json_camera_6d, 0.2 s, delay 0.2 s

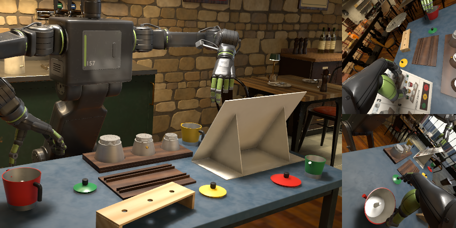R -369 117 1153, -4 96 26, 63 -18 76, 96, tips 15 -20 119, 21 113 120, 4 113 121, -13 114 117, -28 111 97. L 161 -59 1493, -6 96 27, 20 -25 95, 44, tips 15 -17 124, 23 -76 125, 6 -76 125, -10 -40 66, -21 -39 60. Base. Camera 567, 6 -96 -26
{"right": {"position": [-0.369, 0.117, 1.153], "rotation": [-0.776, -0.196, 0.600, 0.630, -0.175, 0.757], "gripper": 0.096, "thumb": [0.015, -0.020, 0.119], "index": [0.021, 0.113, 0.120], "middle": [0.004, 0.113, 0.121], "ring": [-0.013, 0.114, 0.117], "little": [-0.028, 0.111, 0.097]}, "left": {"position": [0.161, -0.059, 1.493], "rotation": [-0.978, -0.111, 0.177, 0.200, -0.249, 0.948], "gripper": 0.044, "thumb": [0.015, -0.017, 0.124], "index": [0.023, -0.076, 0.125], "middle": [0.006, -0.076, 0.125], "ring": [-0.010, -0.040, 0.066], "little": [-0.021, -0.039, 0.060]}, "base": [0.000, 0.000, 0.000]}

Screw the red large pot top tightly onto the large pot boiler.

{"right": {"position": [-0.405, 0.140, 1.146], "rotation": [-0.852, -0.180, 0.492, 0.521, -0.193, 0.832], "gripper": 0.096, "thumb": [0.015, -0.020, 0.119], "index": [0.021, 0.113, 0.120], "middle": [0.004, 0.113, 0.121], "ring": [-0.013, 0.114, 0.117], "little": [-0.029, 0.112, 0.096]}, "left": {"position": [0.161, -0.059, 1.492], "rotation": [-0.978, -0.111, 0.177, 0.200, -0.248, 0.948], "gripper": 0.045, "thumb": [0.015, -0.017, 0.124], "index": [0.023, -0.076, 0.125], "middle": [0.006, -0.077, 0.125], "ring": [-0.010, -0.040, 0.066], "little": [-0.021, -0.039, 0.059]}, "base": [0.000, 0.000, 0.000]}
